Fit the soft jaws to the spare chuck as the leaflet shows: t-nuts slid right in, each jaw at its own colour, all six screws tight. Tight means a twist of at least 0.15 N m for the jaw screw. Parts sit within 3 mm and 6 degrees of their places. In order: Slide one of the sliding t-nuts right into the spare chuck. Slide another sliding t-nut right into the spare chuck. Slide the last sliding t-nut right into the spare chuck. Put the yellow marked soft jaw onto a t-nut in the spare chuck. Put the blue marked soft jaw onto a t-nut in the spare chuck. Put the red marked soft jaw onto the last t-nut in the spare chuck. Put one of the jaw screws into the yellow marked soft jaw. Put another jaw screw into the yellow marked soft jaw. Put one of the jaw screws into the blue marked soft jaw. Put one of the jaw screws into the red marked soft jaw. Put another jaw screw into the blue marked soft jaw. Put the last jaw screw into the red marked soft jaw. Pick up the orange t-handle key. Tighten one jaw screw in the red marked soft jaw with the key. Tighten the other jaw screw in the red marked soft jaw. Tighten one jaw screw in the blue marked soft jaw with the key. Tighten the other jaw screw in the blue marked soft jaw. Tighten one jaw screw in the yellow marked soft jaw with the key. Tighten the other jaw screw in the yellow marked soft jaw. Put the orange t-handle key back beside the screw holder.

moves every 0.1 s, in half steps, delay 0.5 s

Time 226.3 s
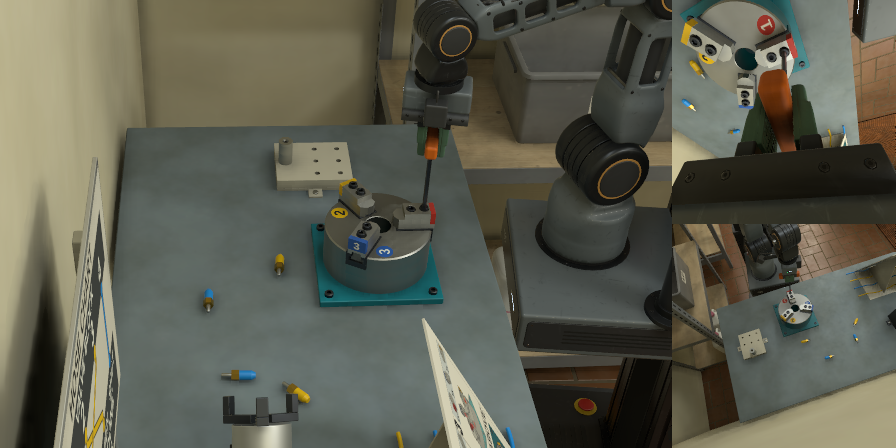C538 R543733589501600499598499478017e623673618

R500494500500486500500
R500490500500468500500
R500490500500432500500
R498496501500400500500
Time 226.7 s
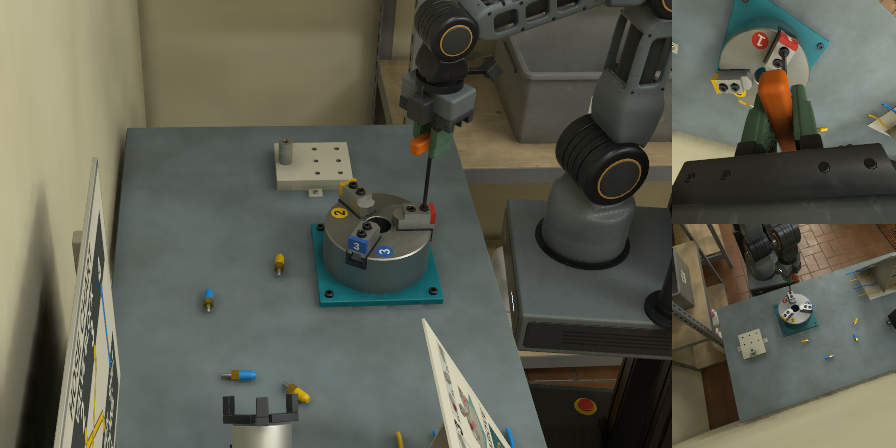C538 R544733589501600499572499431017e623673618

R498500501500384500500
R500500500500380500500
R500500500500380500500
R500500500500380500500
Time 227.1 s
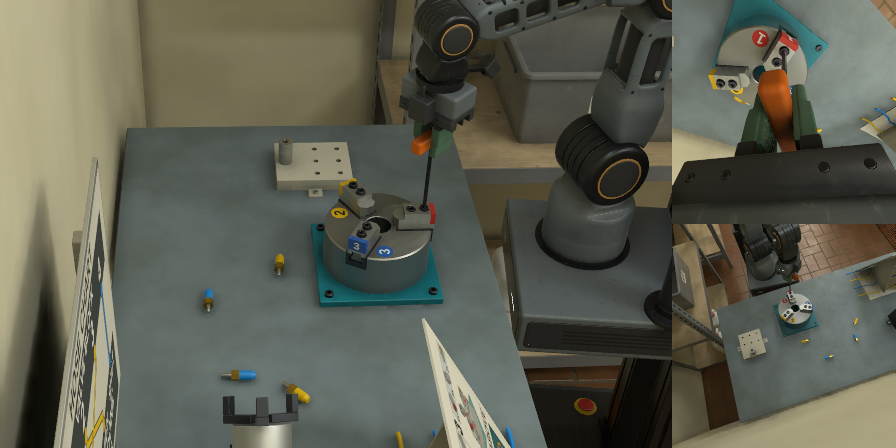C538 R544732589501600500579499439017e623673618

R498500501500380500500
R500500500500382500500
R500500500500382500500
R500500500500380500500
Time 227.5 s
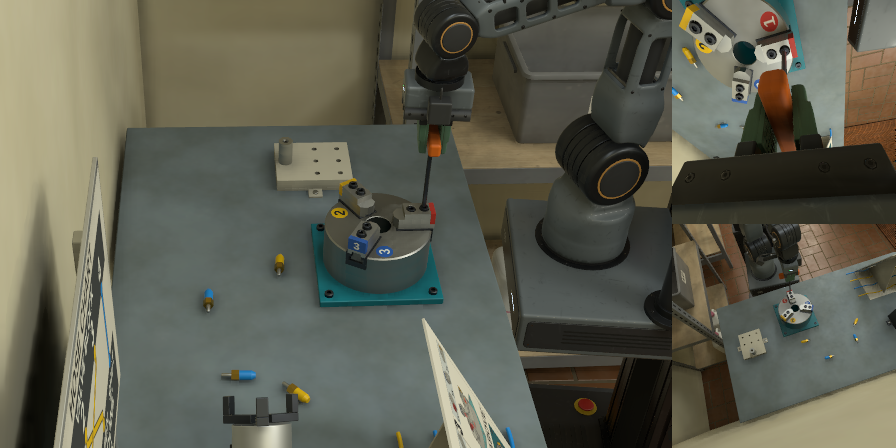C538 R543732589501600499597500524017e623673618

R500500500500380500500
R500500500500380500500
R500500500500380500500
R499500498500380500500
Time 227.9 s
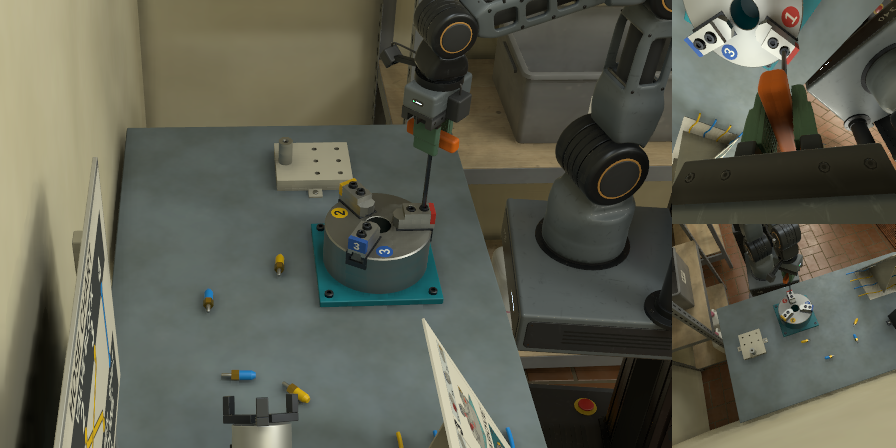C538 R543732589501600499545500590017e623673618

R499498498501380502500
R502498499501380502500
R503500501500380500500
R501500502500380500500
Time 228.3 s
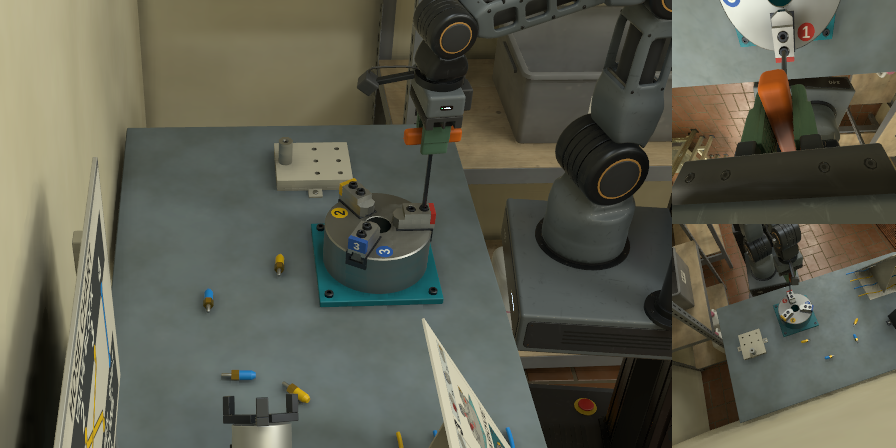C538 R543732589501600499459501591017e623673617

R500500500500380500500
R500500500501380502500
R500500500501380502500
R500500500500380500500
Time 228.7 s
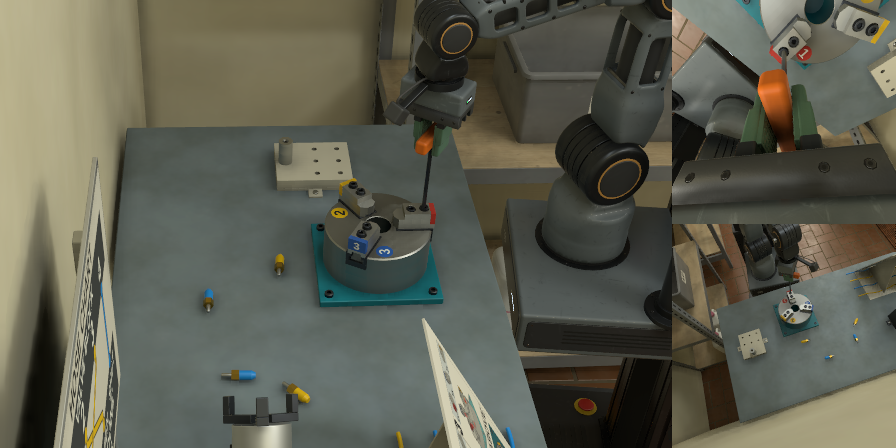C538 R543732588500600500407501537017e623673618

R500500500500380500500
R501502502500390500500
R501504502500430500500
R500506500500480500500
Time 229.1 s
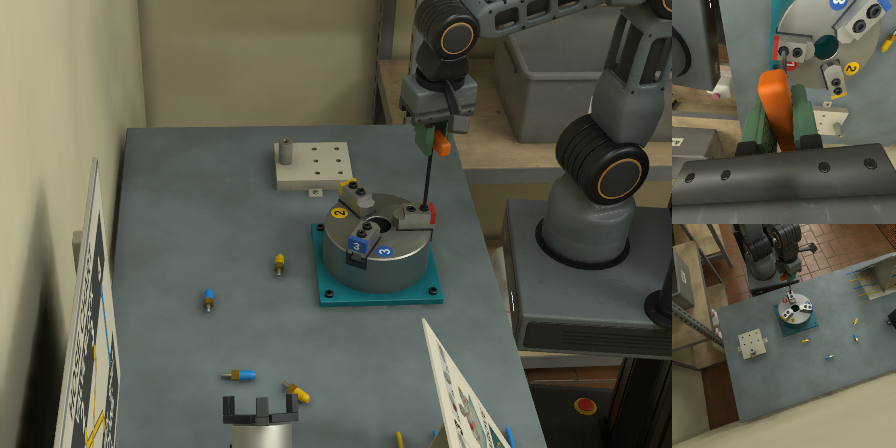C538 R543732588500600500418500443017e623673618

R500504500500544500500
R500502500500594500500
R500500500500618500500
R499500498500622500500
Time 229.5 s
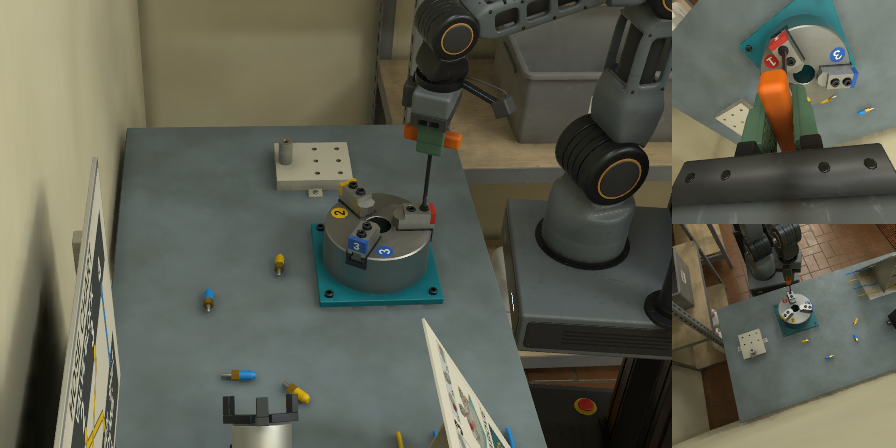C538 R544732589501600499485500401017e623673618

R499500498500622500500
R500500500500622500500
R498500501498622501500
R498500501498622501500
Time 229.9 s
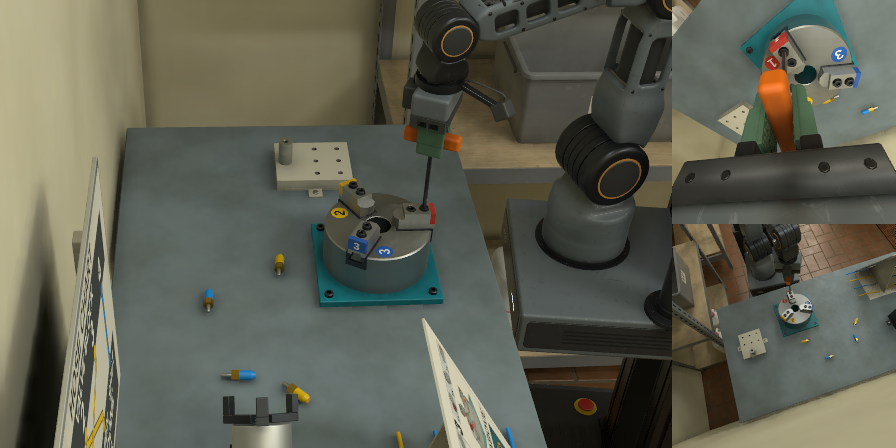C538 R544733589500600499457500410017e623673618

R498500501500622500500
R498500501500622500500
R500500500500624500500
R500500500500624500500
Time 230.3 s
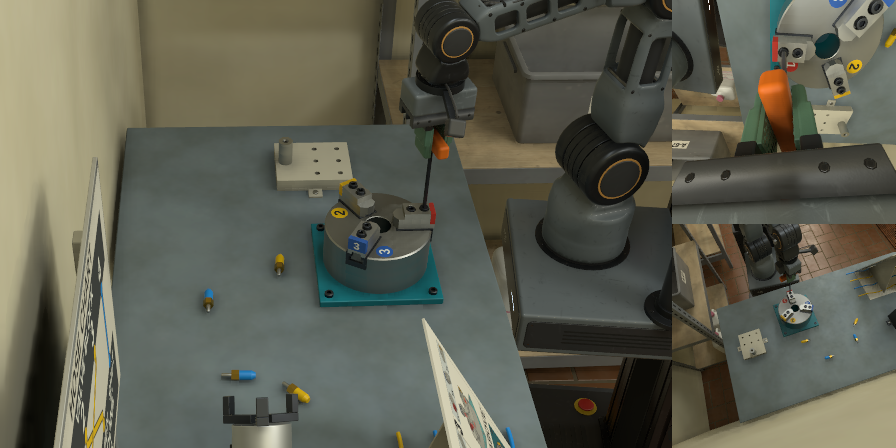C538 R544733588500600500401500488017e623673618

R500500500500622500500
R500500500500622500500
R500500500500622500500
R500500500500622500500
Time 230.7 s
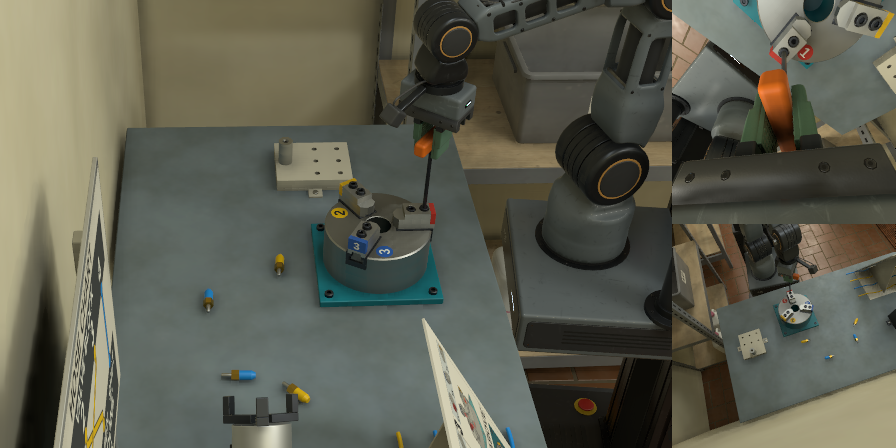C538 R543733589501600500429501570017e622673617

R500500500498622501500
R501500502498622501500
R500500500498624501500
R500500500500624500500
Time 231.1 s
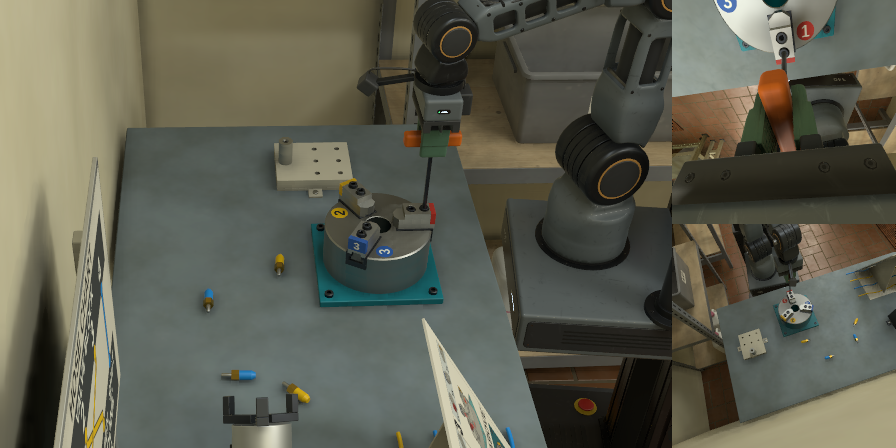C538 R543733589501600500510500599017e622673617

R500500500500624500500
R500500500500622500500
R500498500500622500500
R500496500500612500500
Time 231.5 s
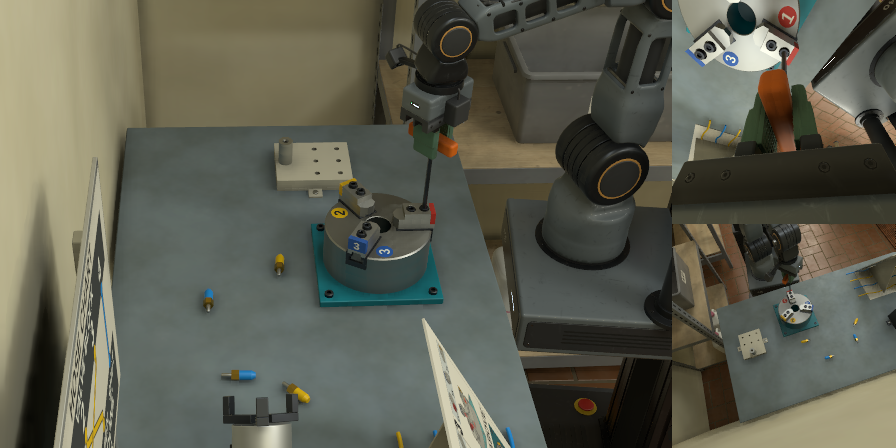C538 R543733589501600499584500554017e623673618

R500494500500560500500
R500490500501498502500
R500492500501438502500
R500496500500400500500
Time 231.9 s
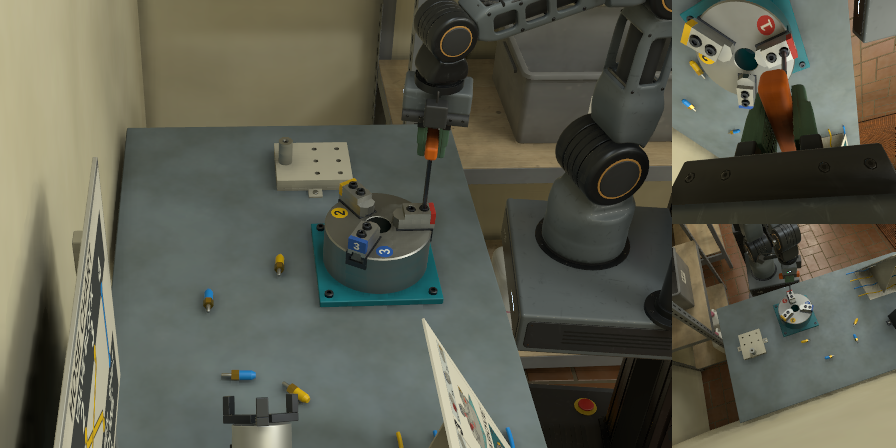C538 R544733589501600499598499478017e623673618

R498500501500384500500
R498500501500382500500
R500500500500380500500
R500500500500380500500
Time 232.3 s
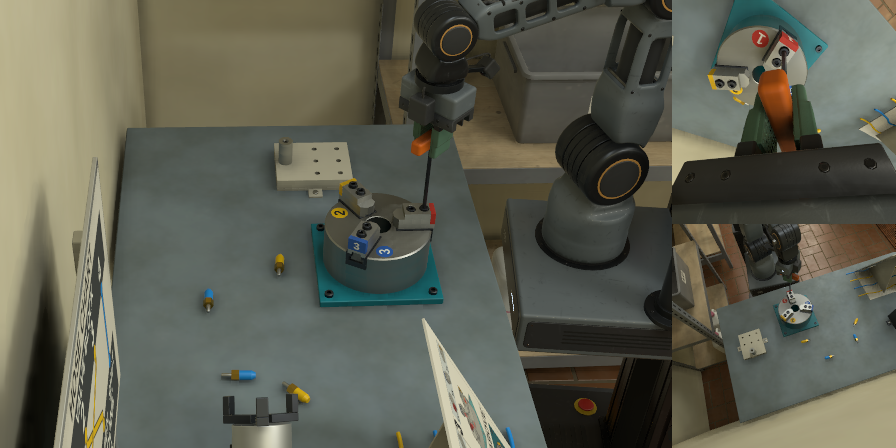C538 R544732589501600500579499439017e623673618

R500500500500380500500
R500500500500380500500
R500500500502380499500
R500500500502382499500
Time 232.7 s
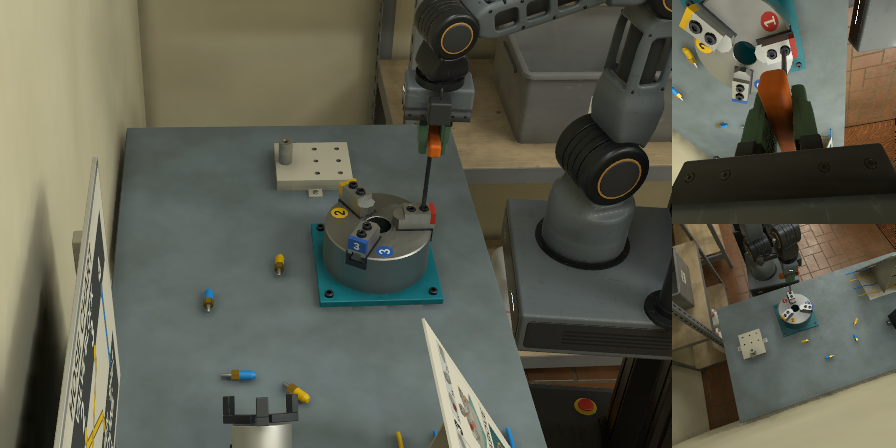C538 R543732589500600499597500523017e623673618

R500500500500380500500
R500498500500380500500
R500498500500380500500
R499500498500380500500
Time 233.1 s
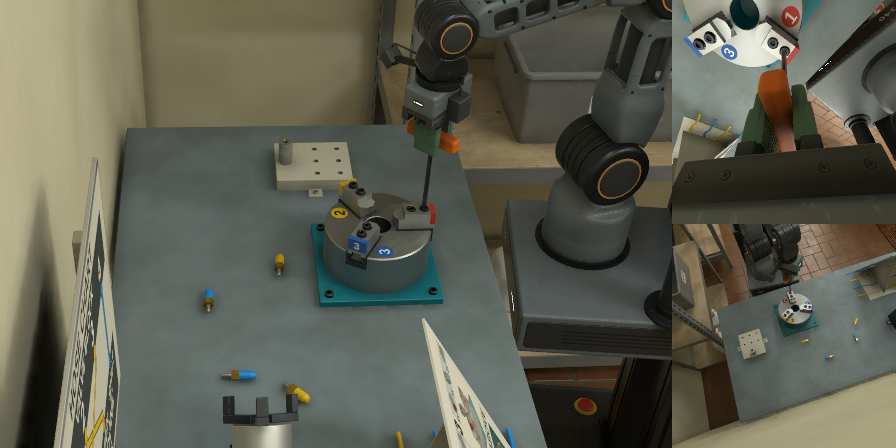C538 R543732589501600499553500585017e623673618

R500500500500380500500
R500500500500380500500
R502500499500380500500
R500500500500380500500
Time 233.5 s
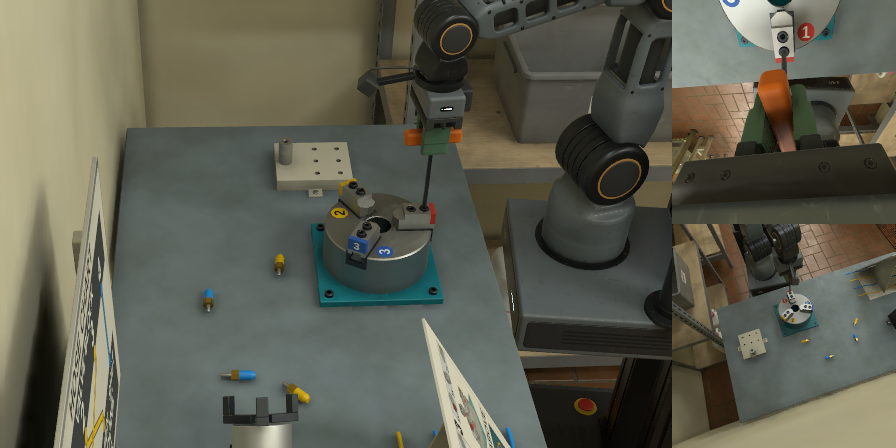C538 R543732589501600500470500595017e623673618

R500500500500380500500
R501500502500382500500
R501500502501380502500
R500498500501380502500
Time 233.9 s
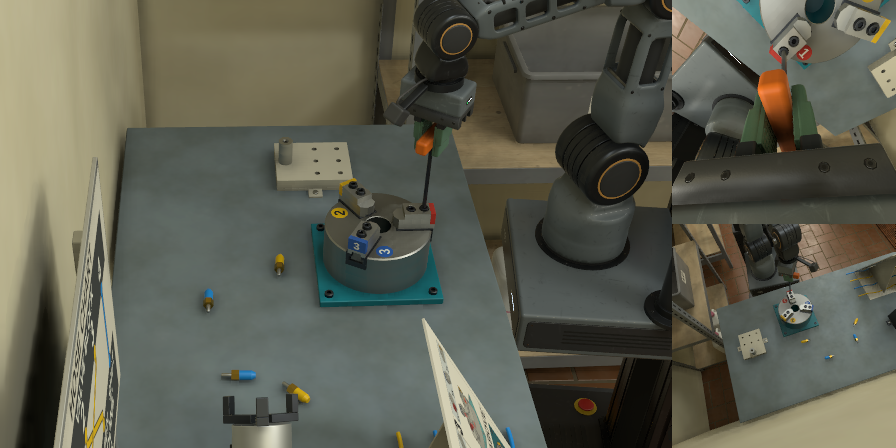C538 R543732588501600500407501537017e622673618

R500498500500380500500
R500500500500388500500
R501500502500428500500
R500500500500472500500
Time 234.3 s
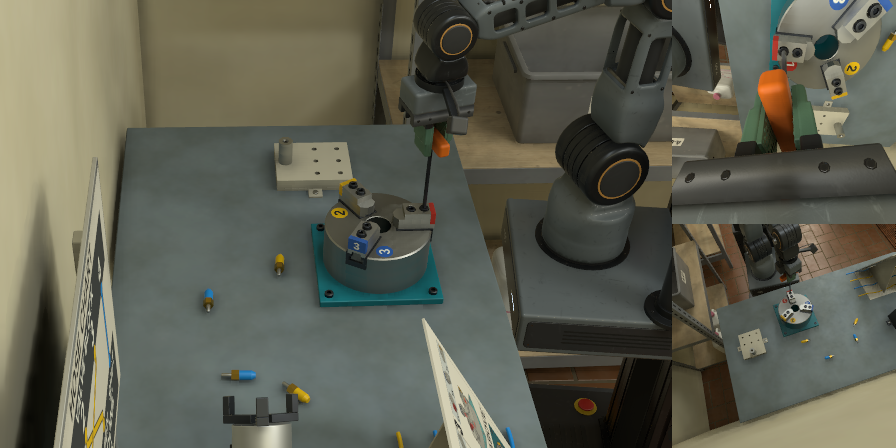C538 R543732588501600500412501453017e622673618

R500500500
hold
hold
R500504500
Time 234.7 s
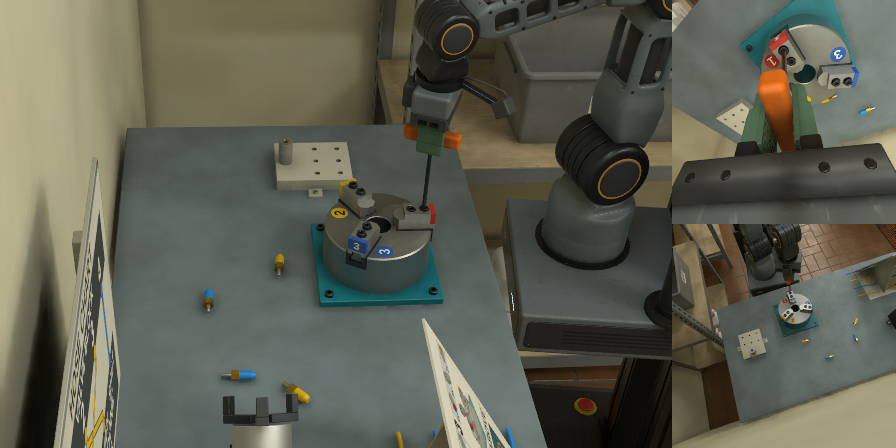C538 R543732589500600500478500402017e623673618

R500508500500510500500
R500506500500552500500
R500502500500596500500
R500500500500616500500
R500500500500620500500
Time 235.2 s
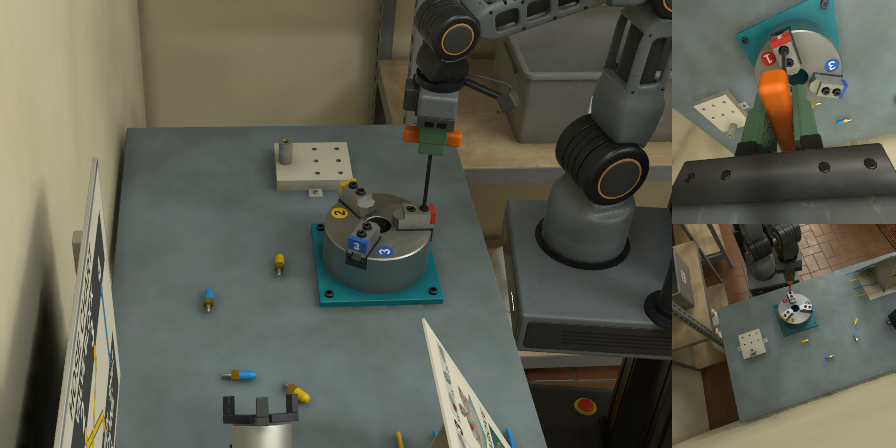C538 R544732589500600500490500400017e623673618

R500500500500622500500
R500500500500622500500
R498500501500622500500
R498500501500622500500
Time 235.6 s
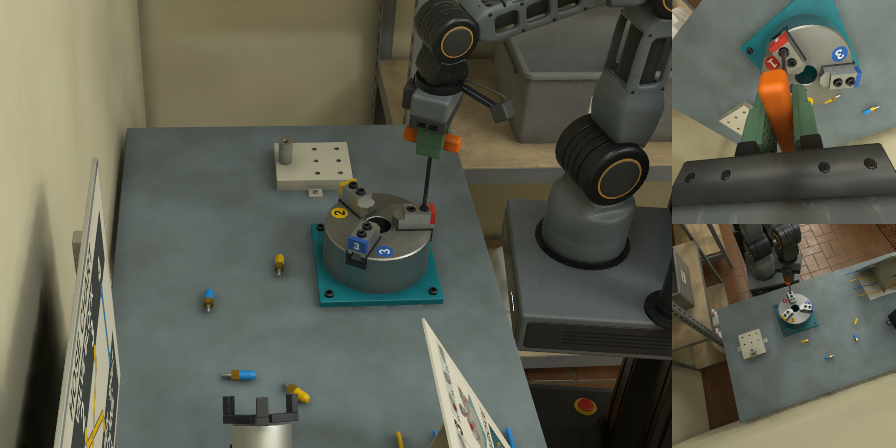C538 R544733589500600500456500410017e623673618

R498500501500622500500
R500500500500622500500
R500500500500624500500
R500500500500622500500
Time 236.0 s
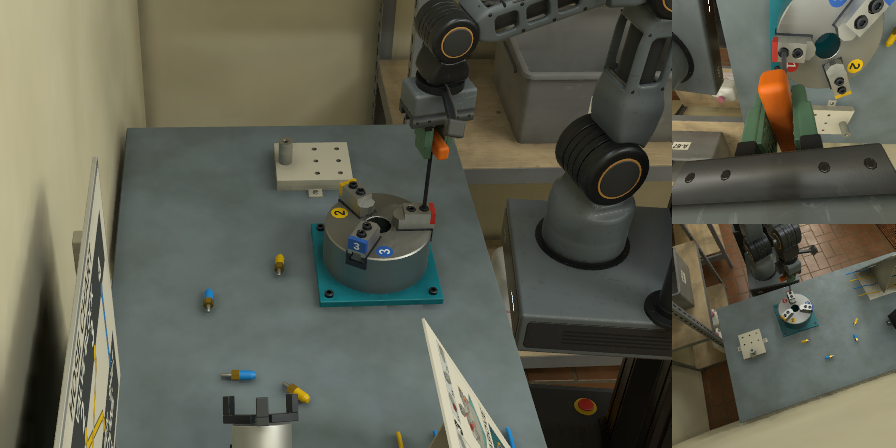C538 R544733588500600500401500489017e623673618

R498500501500622500500
R498500501500622500500
R500500500500622500500
R500500500500622500500
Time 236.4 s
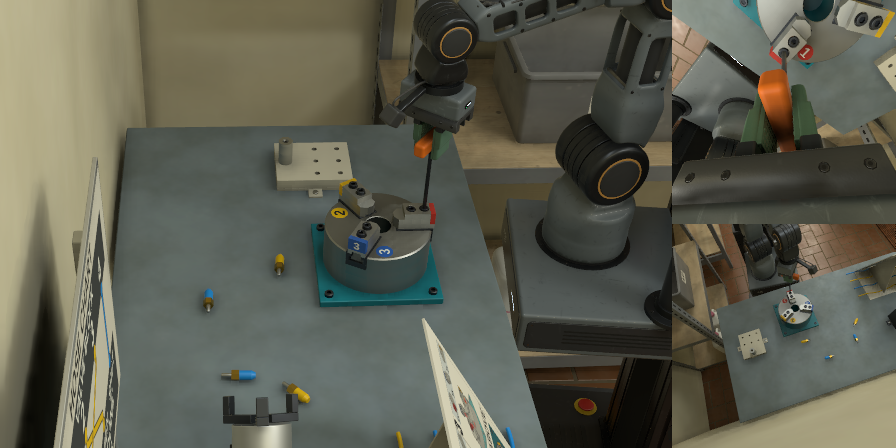C538 R543733588501600500429501571017e622673617

R501500502501624502500
R501500502498624501500
R501500502500624500500
R500500500500622500500
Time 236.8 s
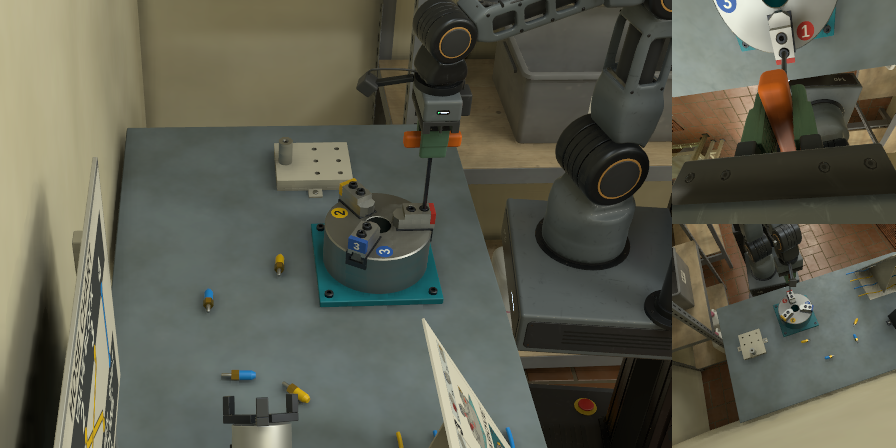C538 R543733589501600500511500599017e622673617

R500500500500622500500
R500498500500622500500
R500498500500624500500
R500496500500612500500
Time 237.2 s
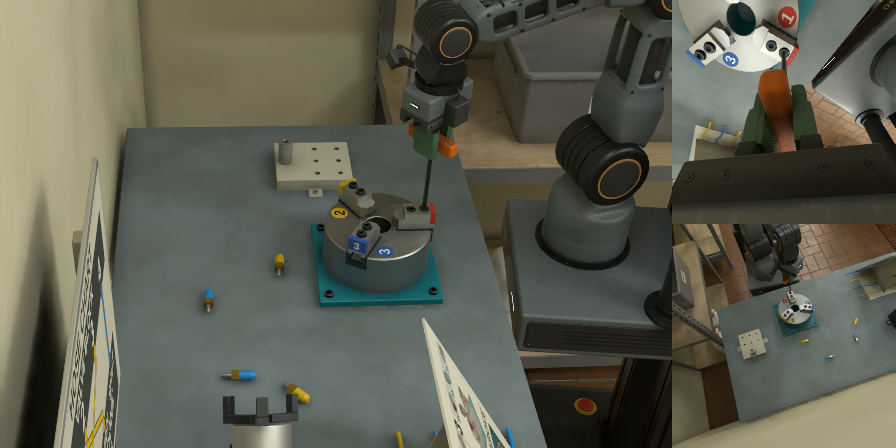C538 R543733589501600499578500563017e623673617

R500494500
R500490500501496502500
R500492500501438502500
R500496500500400500500
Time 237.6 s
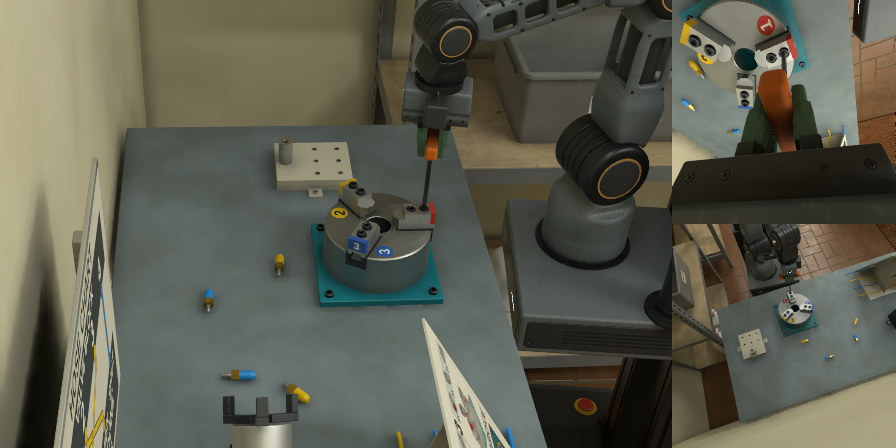C538 R543733589501600499598499479017e623673617

R498500501500384500500
R498500501500380500500
R500500500500382500500
R500500500500382500500
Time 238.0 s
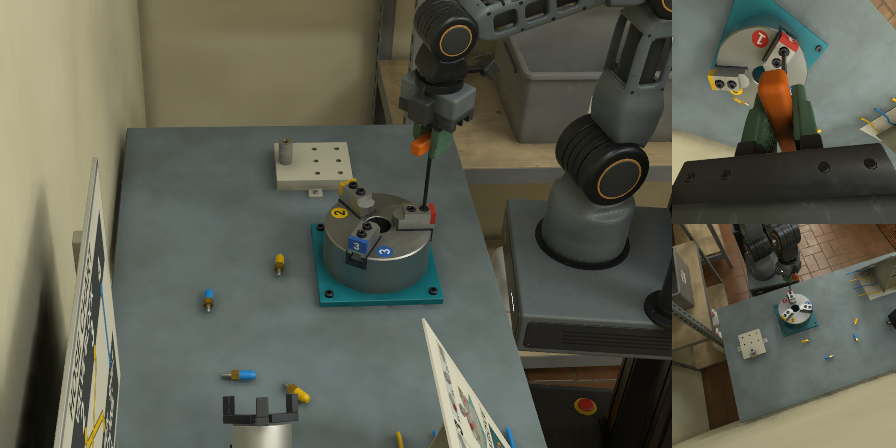C538 R543733589501600499579499439017e623673618

R500500500500380500500
R500500500500380500500
R499500498500380500500
R499500498500380500500
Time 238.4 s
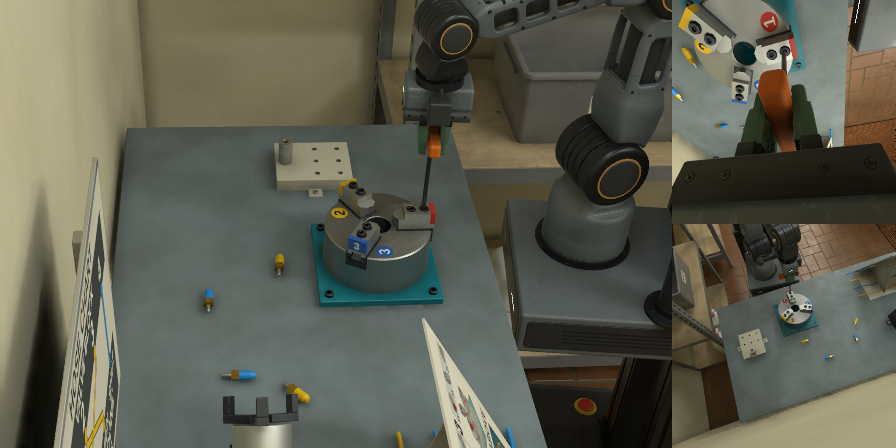C538 R543732589501600499597500524017e623673618

R500500500500380500500
R500498500501382502500
R500498500501380502500
R500500500500380500500
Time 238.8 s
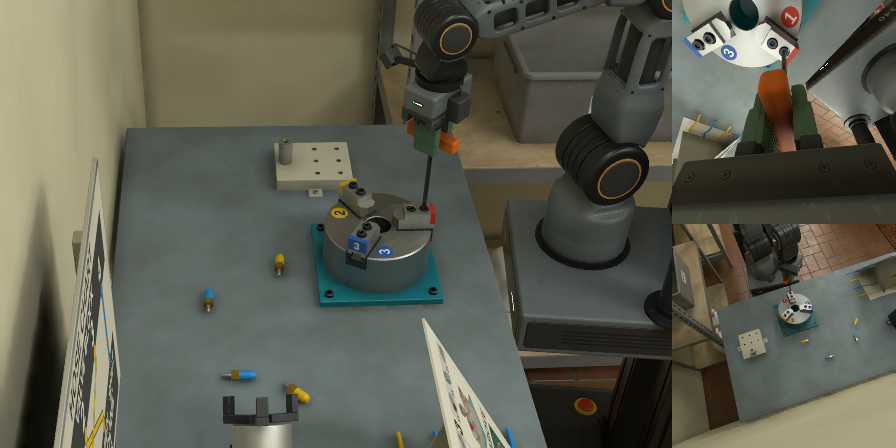C538 R543732589501600499554500584017e623673618

R500500500502378499500
R500500500500380500500
R502500499500380500500
R500500500500380500500
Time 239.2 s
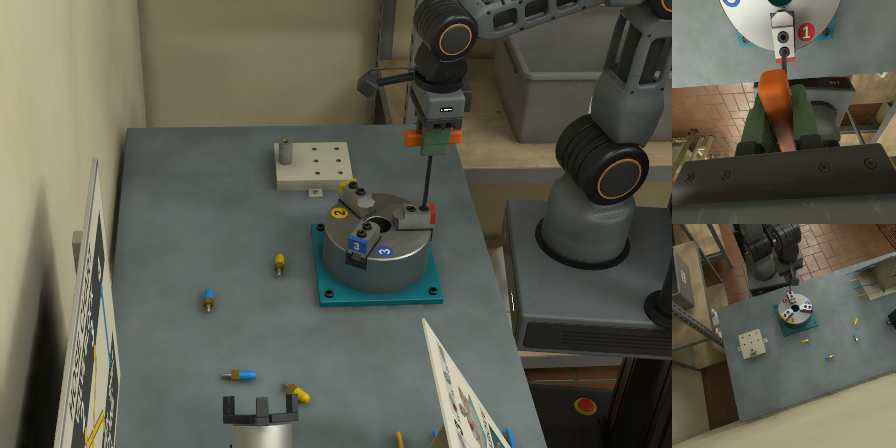C538 R543732588501600499470501595017e623673617

R500500500500380500500
R501500502500380500500
R501500502500380500500
R500498500501380502500
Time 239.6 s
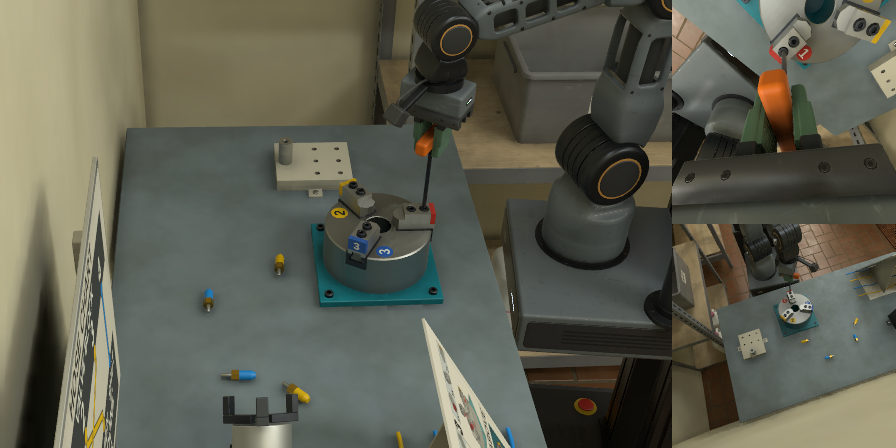C538 R543732588501600500404501527017e622673618

R500500500500380500500
R503502501500388500500
R501504502500428500500
R500506500498482501500
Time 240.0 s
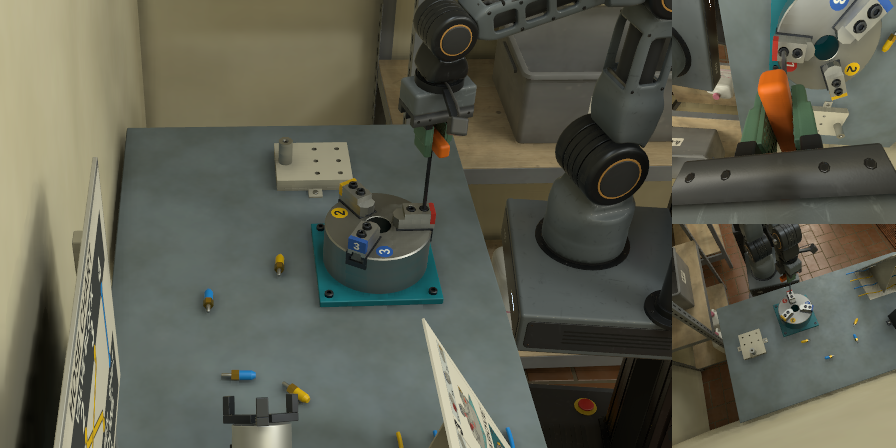C538 R543732588501600500412501452017e622673618

R500506500500544500500
R500502500500592500500
R500500500500612500500
R500500500500618500500
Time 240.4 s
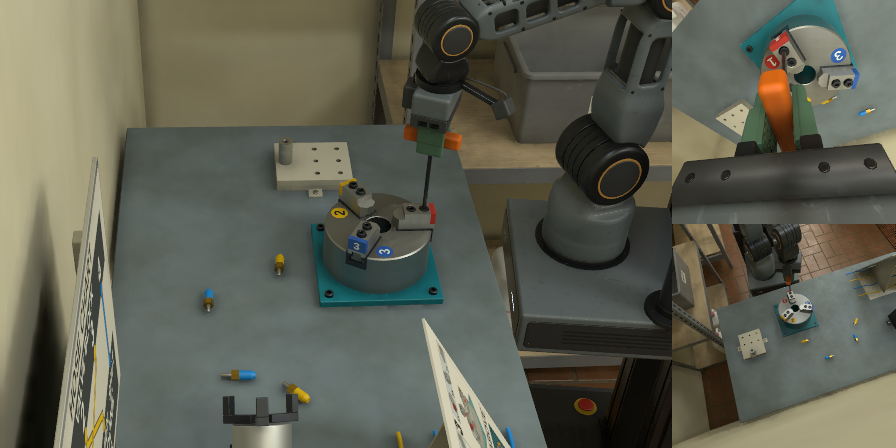C538 R544733589501600500479500402017e623673618

R499500498500618500500
R499500498500618500500
R498500501500618500500
R498500501498618501500
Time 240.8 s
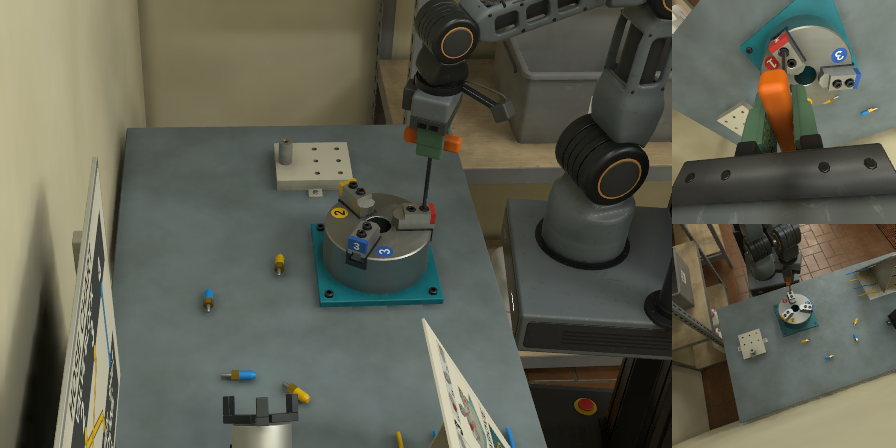C538 R544733589500600500458500409017e623673618

R498500501498620501500
R500500500500618500500
R498500501500618500500
R498500501500620500500
